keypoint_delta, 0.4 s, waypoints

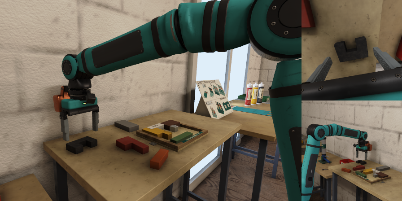R -239 222 583, 0 100 0, -55 0 -83, 105. Camera 1132, 0 17 98, 100 -3 0

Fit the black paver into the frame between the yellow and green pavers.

R500531500
